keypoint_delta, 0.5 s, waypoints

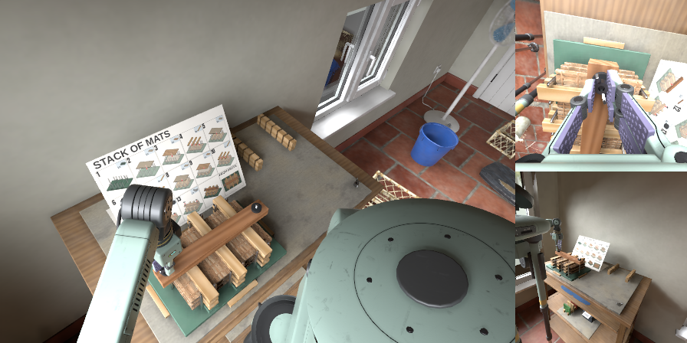R -139 705 301, 0 100 0, -76 0 65, 15. Base. Camera 891, 8 76 65, 99 -11 0

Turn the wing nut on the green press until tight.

R499500501467500502533500495 B500500500
